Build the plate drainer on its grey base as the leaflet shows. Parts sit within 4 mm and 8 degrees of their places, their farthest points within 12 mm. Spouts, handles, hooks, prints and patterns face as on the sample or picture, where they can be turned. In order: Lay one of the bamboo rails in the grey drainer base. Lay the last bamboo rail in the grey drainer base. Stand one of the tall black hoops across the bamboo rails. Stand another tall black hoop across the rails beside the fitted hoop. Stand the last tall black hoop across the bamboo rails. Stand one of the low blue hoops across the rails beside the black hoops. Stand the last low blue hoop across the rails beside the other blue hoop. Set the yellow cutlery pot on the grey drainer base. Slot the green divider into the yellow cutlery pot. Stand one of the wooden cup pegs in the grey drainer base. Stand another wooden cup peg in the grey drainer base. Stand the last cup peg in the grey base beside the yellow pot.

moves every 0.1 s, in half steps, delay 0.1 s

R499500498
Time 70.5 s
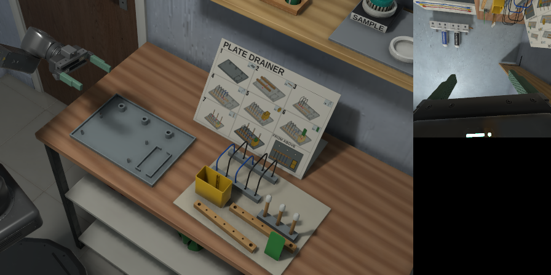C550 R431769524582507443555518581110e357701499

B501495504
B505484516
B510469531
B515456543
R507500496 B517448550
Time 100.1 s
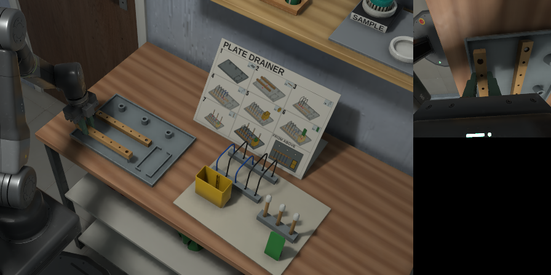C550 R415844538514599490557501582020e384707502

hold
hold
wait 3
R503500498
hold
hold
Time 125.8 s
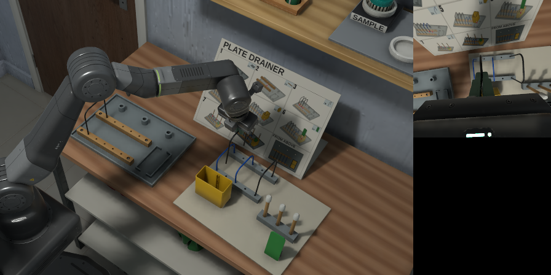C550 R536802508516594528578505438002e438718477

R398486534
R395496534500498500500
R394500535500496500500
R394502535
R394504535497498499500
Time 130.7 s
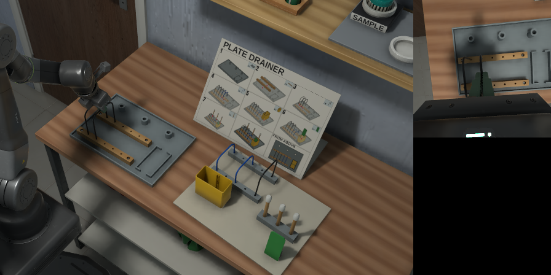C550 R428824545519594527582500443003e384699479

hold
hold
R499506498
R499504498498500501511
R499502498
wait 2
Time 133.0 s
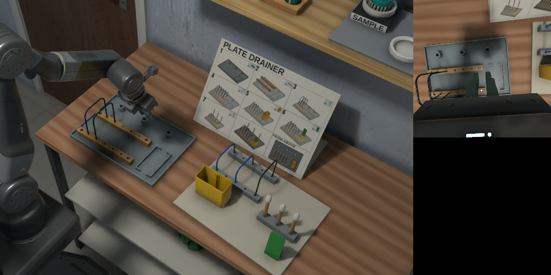C550 R468811528517594528582502442014e395699473

R603496456
R603496456500502500500
R603494456501502502500
R601496457
R601496457500502500500
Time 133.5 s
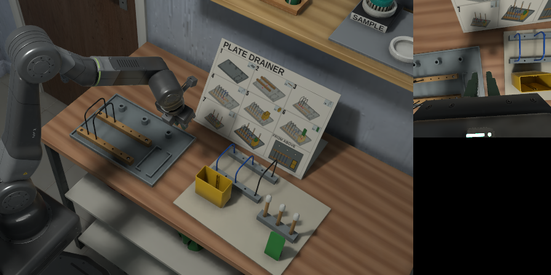C550 R496810517516594528580504441017e412704475

R601496457502502499500
R601496457502502499500
R601498457500504500500
R601500457
R601500457502502499500
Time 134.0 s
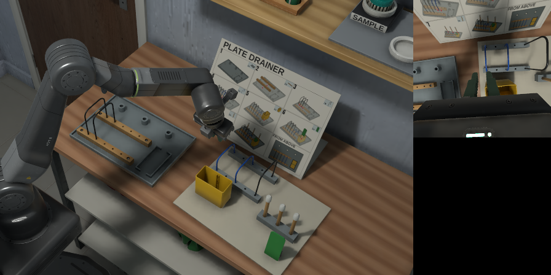C550 R524809505516594529579505439017e431713475

R601500457503502501500
R599502458
R593508459
R585512462502502499500
R567516470
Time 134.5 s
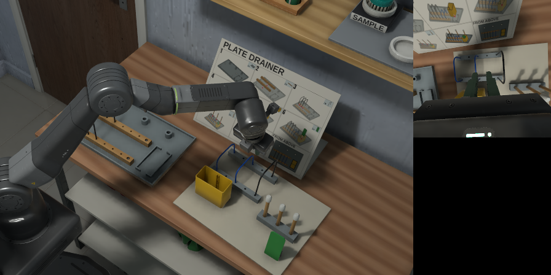C550 R551811494515594530578506438017e452728472

R544520480
R521522491
R505520497
hold
hold
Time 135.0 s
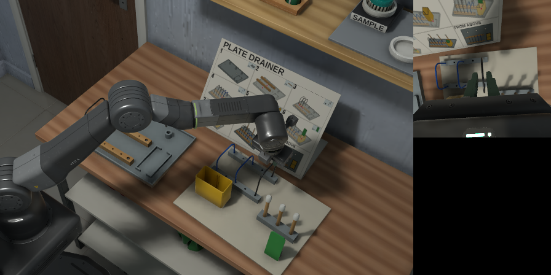C550 R562816490516594530578507438017e462739470

R497498499
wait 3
R496496501
R494496502
hold
hold
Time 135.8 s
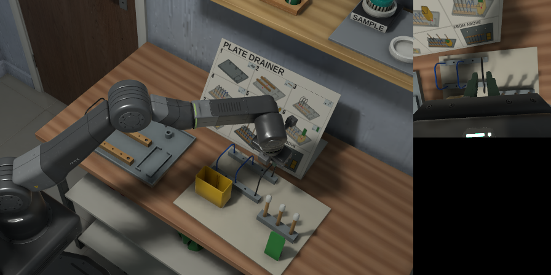C550 R562817490516594530578507438017e461739471

hold
R496506498
R496516498
R494528499497500499500
R494534499
R496528501
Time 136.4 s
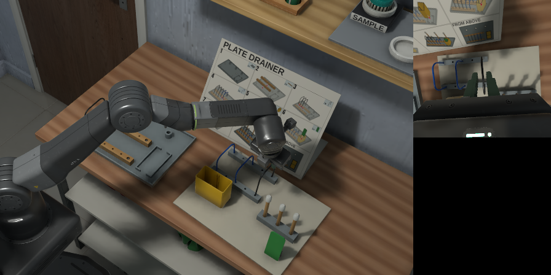C550 R561820490516594529578506438017e462739471

R496518498
hold
hold
hold
R497498499499500498483
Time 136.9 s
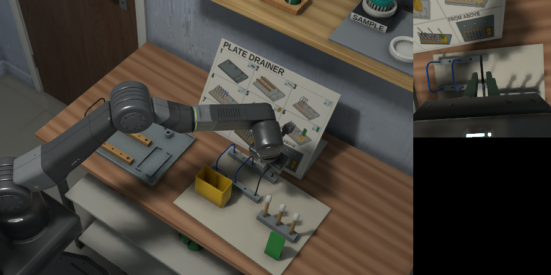C550 R561825490516594529578506438017e463740471

hold
hold
hold
hold
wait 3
R499486498
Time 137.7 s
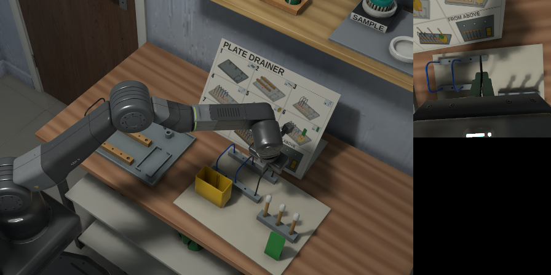C550 R561825490517594529578505438003e462740471

R499474498
R499464498
R497458499
R493444500
R485430503
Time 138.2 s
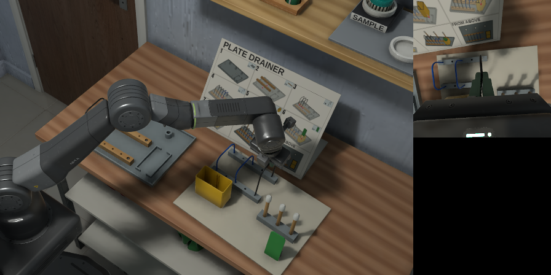C550 R561817489517594528578505438002e461738471

R462424511
R438428522
R417440531500498500500
R406454536
R400470538500498500500
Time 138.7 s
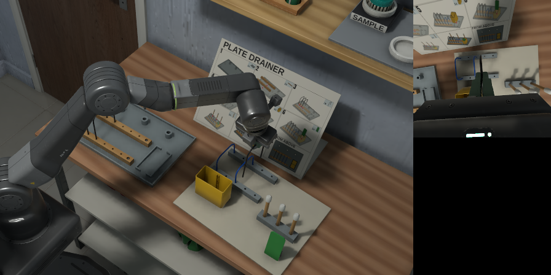C550 R547800495517594529578505438002e449725471

R397478540499498498500
R397486540499498498500
R397488540
R399492539498496501500
R397496540
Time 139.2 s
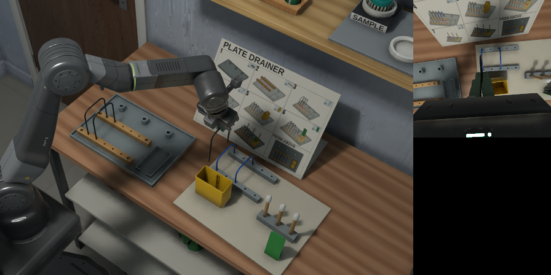C550 R521796505518594528579503439002e426709472

R397500540500498500500
R397500540499498498500
R397500540
R395504541500498500500
R397506540500498500500
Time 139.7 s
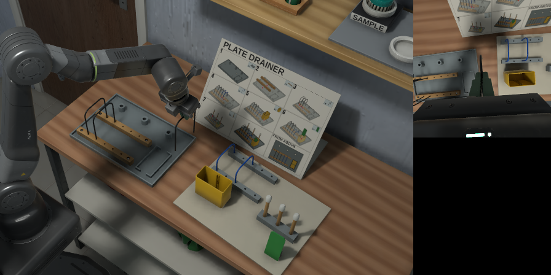C550 R494796516518594527580502441002e406701471

R399506539
R399508539499498498500
R398512542
R398514542500496500500
R400516541
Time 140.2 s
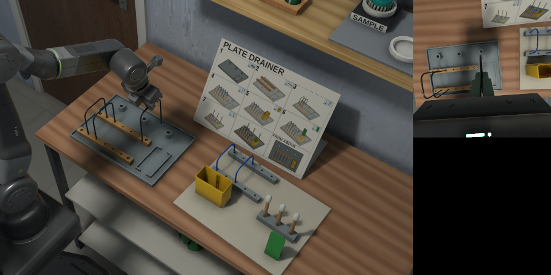C550 R467799527519594527581500442002e390697467

R400520538500498500500
R403526538
R409536537500498500500
R420544532
R442550522
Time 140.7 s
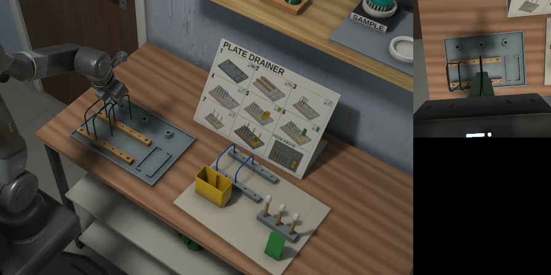C550 R441807537519594527582499443002e382696464

R466550513
R486540507
R497524502
R499512498
hold
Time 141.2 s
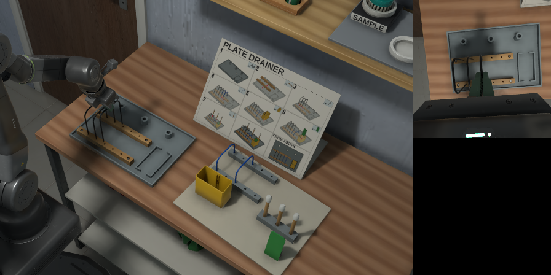C550 R435817539519594527582500443002e384697471

hold
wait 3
R503500498
hold
hold
hold
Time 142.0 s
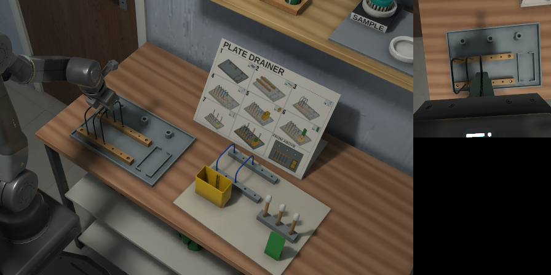C550 R435817539519594527582500443002e384697471

R500502500
R500506500
R500508500
R500510500
R500510500
R500510500
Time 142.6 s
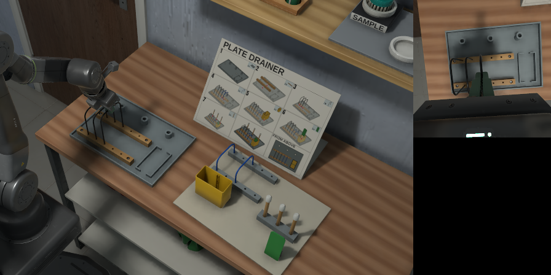C550 R435819539519594527582500443002e385697473

R500510500
R499510498
R499510498
R499514498
R499518498
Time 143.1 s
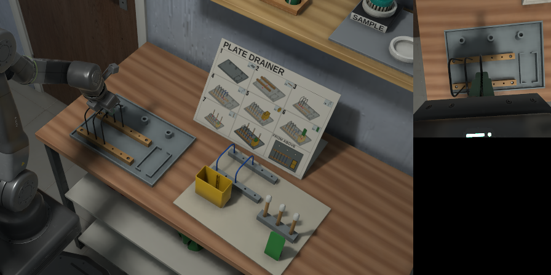C550 R435821539519594527582500443002e385698474

R499518498
R499520498
R501522497
R501522497
R501520497
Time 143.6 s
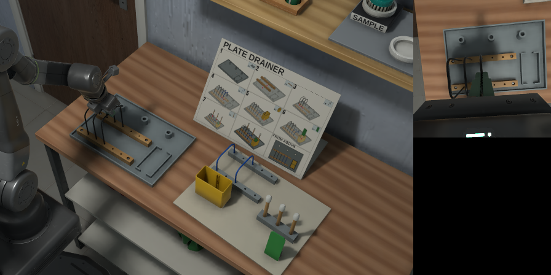C550 R435823540519594527583500444003e386698477

R498516497
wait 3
R499506498
R499502498498500501511
hold
hold
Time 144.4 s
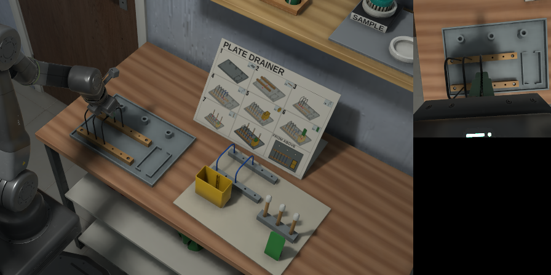C550 R435825540519594527583500444003e387699478

hold
hold
hold
hold
hold
R502486499
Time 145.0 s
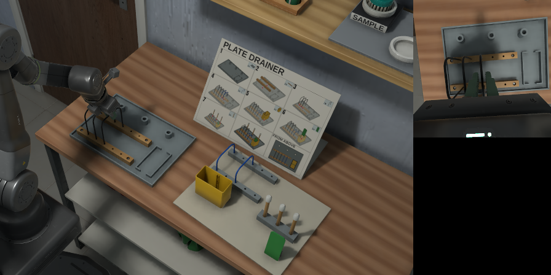C550 R435825539518595527583500443014e387699478

R502472499
R503462498
R509462496
R534472489
R563488482
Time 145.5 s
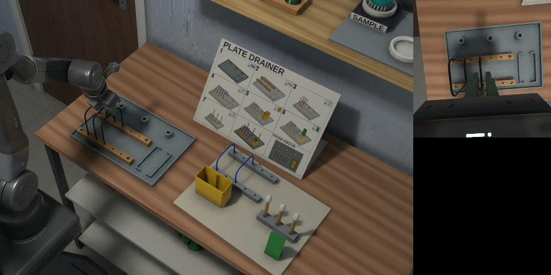C550 R436819539518595527583500444014e385697473

R590500476497502499500
R604506472
R608508471496504501500
R610508470496504501500
R610508470496504501500
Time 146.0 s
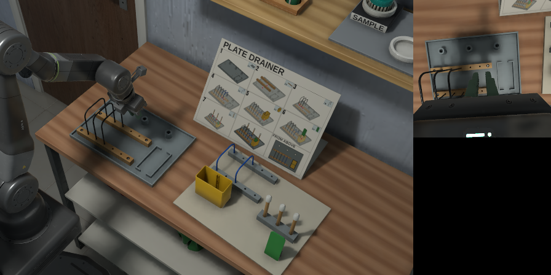C550 R459818533518595525582499442014e395699477

R609506468496502501503
R609504468496502498500
R609504468497504499500
R608504471497504499500
R608506471496504501500
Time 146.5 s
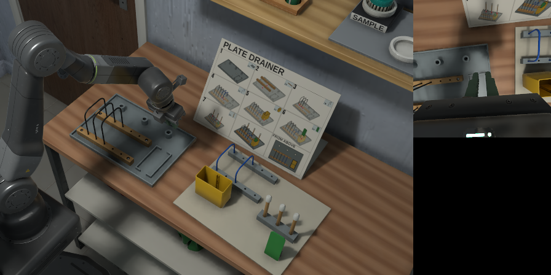C550 R489820525518596521580498440017e412706482

R607506469
R607508469497502499500
R601512471496504498500
R593516474
R573522480497502499500
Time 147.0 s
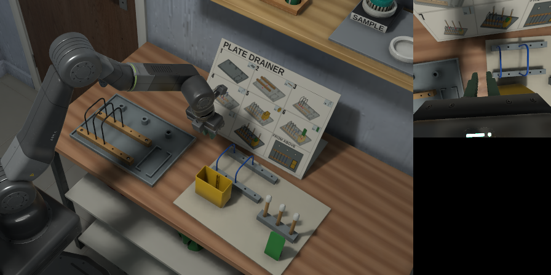C550 R518822518518597518579497438017e432716485

R552528484
R524528493
R506522498
R497510499
hold
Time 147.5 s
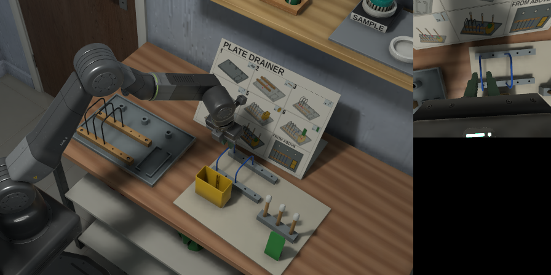C550 R530829515518597516578496438017e443724486

hold
hold
R497498499
hold
R494498499
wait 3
R497506499
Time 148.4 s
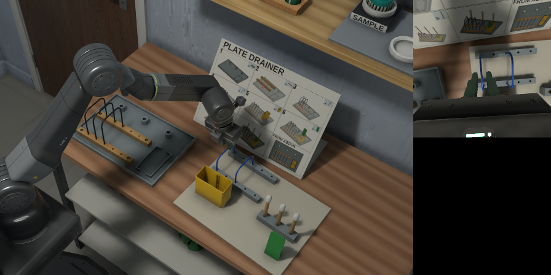C550 R530830515518597516578496438017e442724486

R496516501
R496528501
R496532501499500498500
R494526499
R494516499
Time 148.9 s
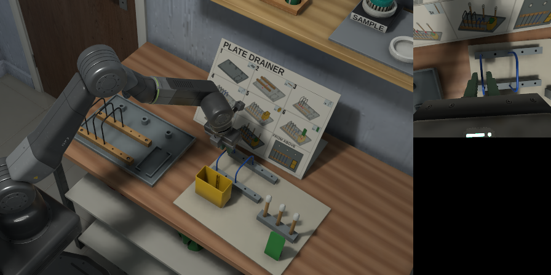C550 R530836515519597516578495438017e444726487

R497506499
hold
hold
R497498499500500500483
hold
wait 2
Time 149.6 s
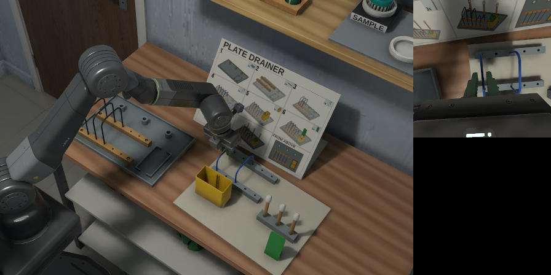C550 R529838515519597516578495438017e445727488

hold
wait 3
R497488499
R497476499
R496464501
R492460503
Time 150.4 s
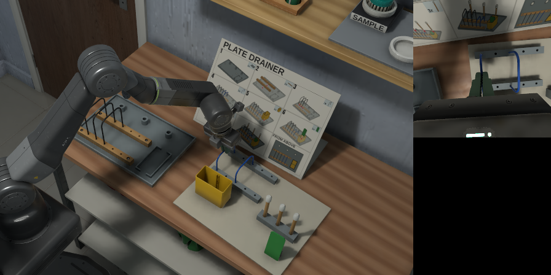C550 R529836515519597516578495438002e444726487

R477458506
R456462510
R427470517500498500500
R403482521501498502500
R393490523501498502500
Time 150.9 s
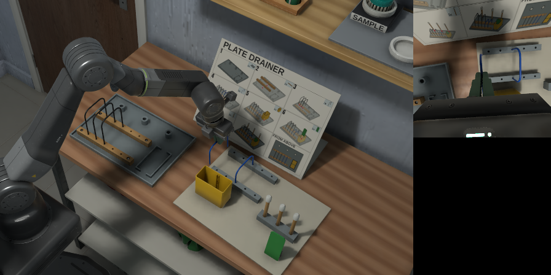C550 R521827517519597516578495438002e435718486

R391494524501496502500
R391498524502496503500
R390500523502496503500
R390500523
R390498523501496502500
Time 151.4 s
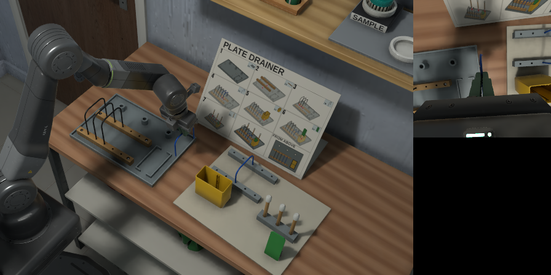C550 R492826523517597518580497440002e418708485

R390498523502496503500
R391498524
R391498524502498503500
R393496523502496503500
R401498521
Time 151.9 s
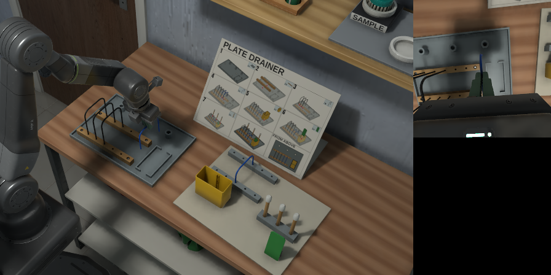C550 R463825530515597519581499442002e401702482

R413500517501498502500
R434508513
R456516510
R477520506
R491520501
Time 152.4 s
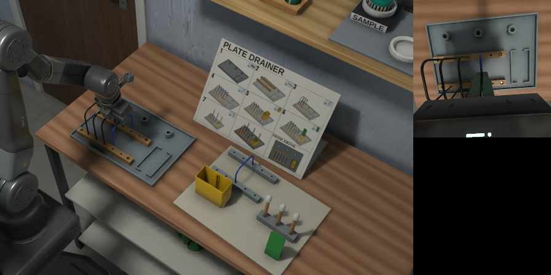C550 R443827534514597520582500443002e392700481

R499512498
hold
hold
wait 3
R502500499
hold
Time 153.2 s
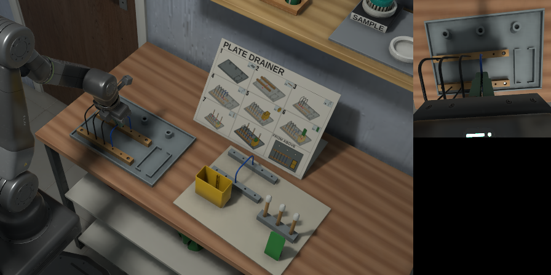C550 R442830534513597520582501443002e393701483

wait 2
R499502498
R499506498501498502500
R499508498
R502508499501500502500
R499510498501500502500
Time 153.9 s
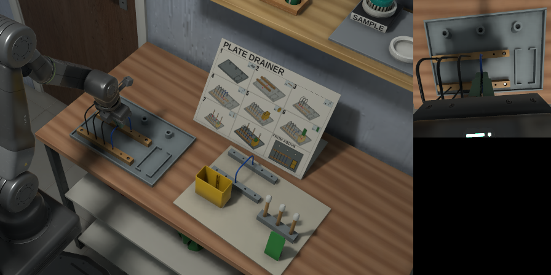C550 R443831534512597521583501444002e394701484

R499510498
R499510498
R500510500
R500512500
R499514498
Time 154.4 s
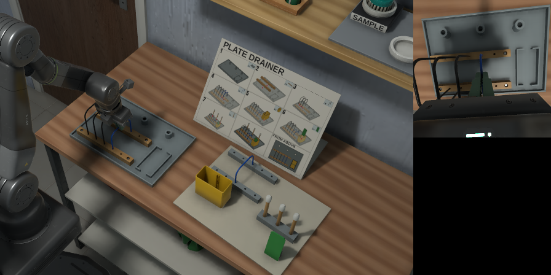C550 R443834534511597521583502444003e395702486

R499516498
R500518500
R500520500
R499520498
R498518497
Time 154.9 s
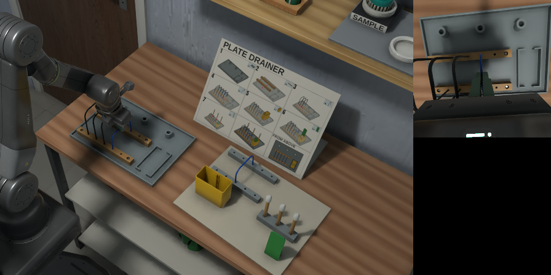C550 R443836535511597521583502444003e397703488

R498516497
R499514498
hold
hold
R499506498
R499502498498500501511
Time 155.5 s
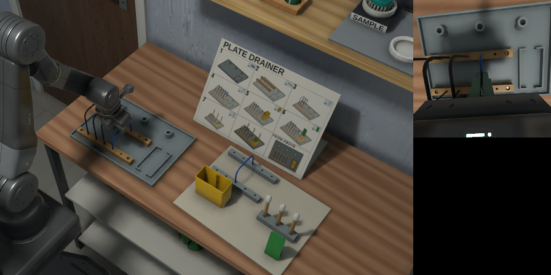C550 R443838534512597522583502444003e397703489

hold
hold
hold
hold
hold
R500486500
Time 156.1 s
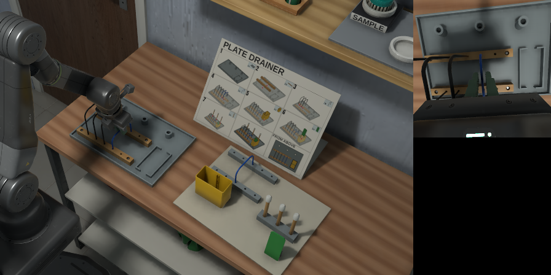C550 R443838534512597521583502444014e398704489

R500474500
R502462499
R510462493
R534470487
R562482481
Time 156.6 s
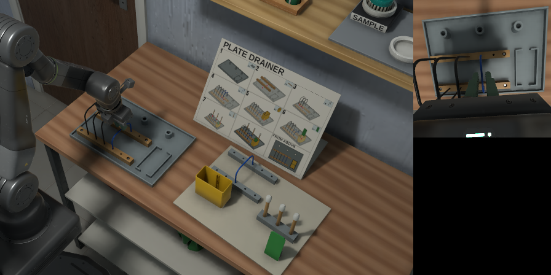C550 R444832534512597521583502444014e395701484

R586492474502502499500
R602498468501504497500
R606502465499504496500
R606502465501502494500
R606500465501502494500
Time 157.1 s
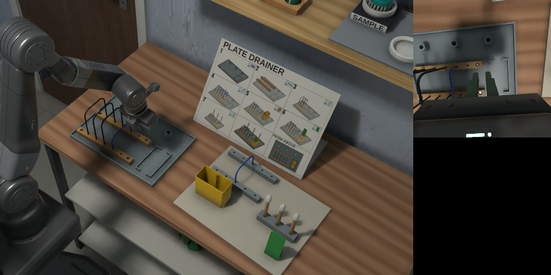C550 R466829527513597522582502443014e405703483

R606498465501504494503
R605496466
R605496466502504496500
R605494466501504494500
R605492466
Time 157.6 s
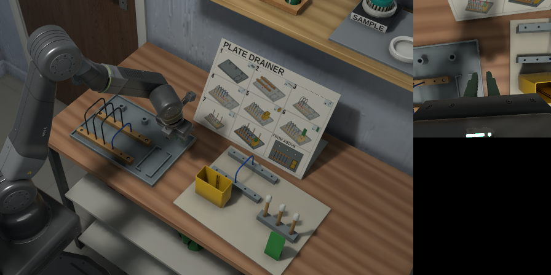C550 R495829518517596523580500441017e421709483

R603490467501502494500
R603488467501504494500
R602486466501504494500
R602486466
R594490468501502497500
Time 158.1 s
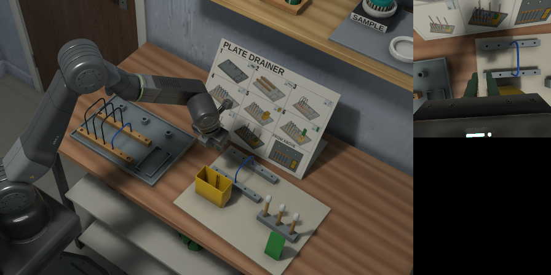C550 R524827510521595523579498438017e437718481

R585494472501502497500
R563502479
R542510487501502497500
R520516494
R505518497
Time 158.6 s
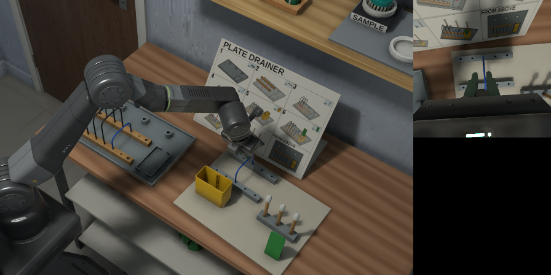C550 R544827503522595523578497437017e449727479

R497510499
hold
hold
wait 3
R494496499
hold
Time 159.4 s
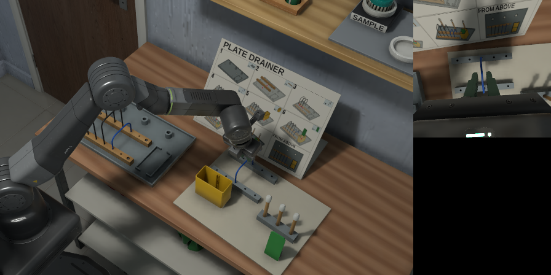C550 R545830503523595523578496437017e451729479

hold
hold
R497508499
R497518499
R499528498499498498500
R499534498
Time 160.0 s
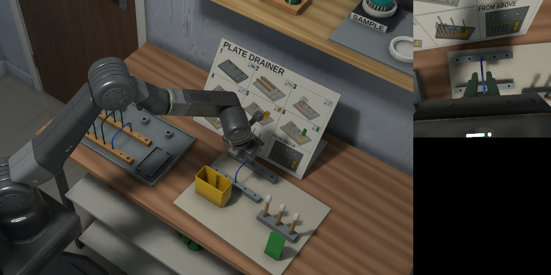C550 R545832503523595523578496437017e451729479

R497528499
R497516499502500499500
R497506499
hold
R497498499
